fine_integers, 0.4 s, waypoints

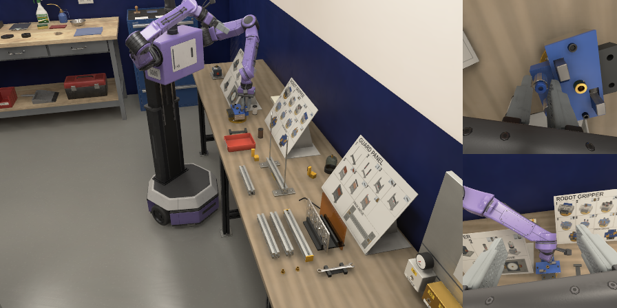R 389 48 560, 47 67 -57, 82 -57 0, 94. L 457 155 86, 0 0 -100, -92 -38 0, 24. Base. Camera 1741 -1558 1138, -53 65 -54, 78 63 -2
38868,4805,55971,-21830,-11340,-11355,9400,45739,15539,8587,26085,-17484,-3,2355,0,0,0

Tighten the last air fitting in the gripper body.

38865,4830,55969,-21832,-11344,-11358,9400,45438,15332,8538,30477,-7553,-11,0,-10,0,-2
